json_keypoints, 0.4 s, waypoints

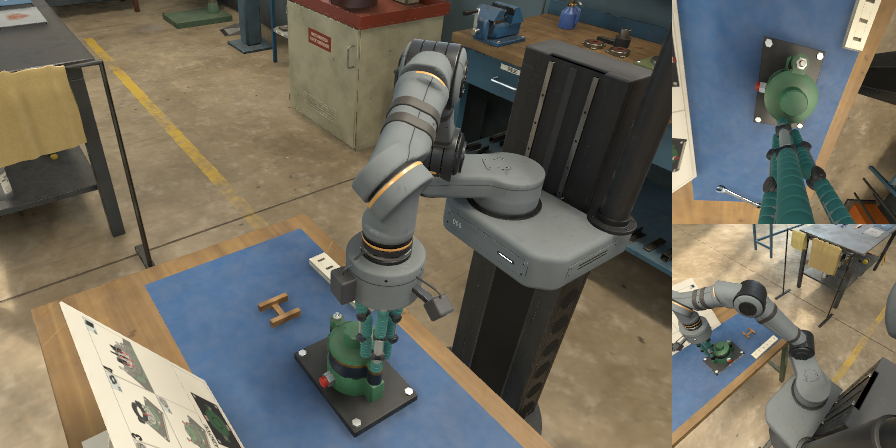R 520 175 972, 0 0 -100, -58 -81 0, 18. Base. Camera 863 566 1580, -46 -67 -59, -83 55 2
{"arm": {"points": [520.3, 175.0, 1091.5, 531.3, 190.8, 971.5, 508.9, 159.5, 971.5]}, "base": [0.0, 0.0, 0.000]}

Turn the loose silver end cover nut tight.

{"arm": {"points": [519.6, 174.3, 1091.8, 514.7, 193.2, 971.8, 524.4, 155.9, 971.8]}, "base": [0.0, -0.1, 0.000]}
